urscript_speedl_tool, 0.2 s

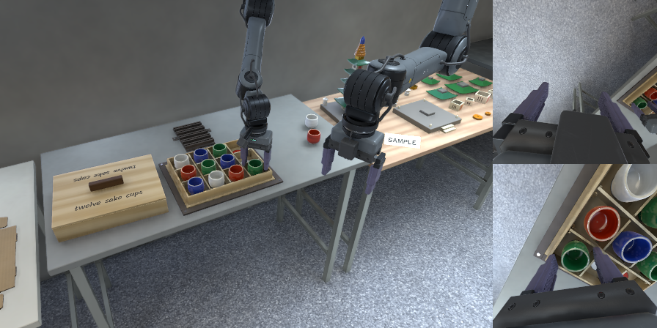R 28 710 934, 0 100 0, -95 0 32, 66. L 223 502 607, 0 100 0, -78 0 62, 94. Base. Camera 770, 0 61 79, 100 0 0

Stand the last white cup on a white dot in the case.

speedl(in_tool([-0.041, -0.012, -0.093, 0.00, 0.00, 0.00]), a=5) # right
rq_move(77) # right
speedl(in_tool([0.000, 0.000, 0.000, 0.00, 0.00, 0.00]), a=5) # left
rq_move(0) # left
set_base([0.000, 0.000, 0.00])
